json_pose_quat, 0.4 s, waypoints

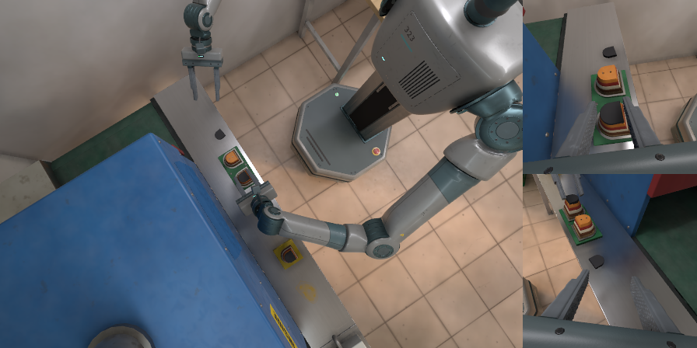R 594 -345 136, 39 56 -73, 82 -57 0, 68. L 640 -30 85, 0 -69 -72, -100 0 0, 43. Base. Camera 640 79 1143, -6 -8 -100, -84 54 1
{"right": {"position": [0.594, -0.345, 0.136], "rotation": [0.171, -0.823, -0.432, -0.328], "gripper": 0.068}, "left": {"position": [0.640, -0.030, 0.085], "rotation": [0.263, 0.656, -0.657, 0.264], "gripper": 0.043}, "base": [0.000, 0.000, 0.000]}

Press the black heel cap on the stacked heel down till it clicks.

{"right": {"position": [0.594, -0.345, 0.135]}, "left": {"position": [0.640, -0.030, 0.089], "rotation": [0.263, 0.656, -0.657, 0.263]}}
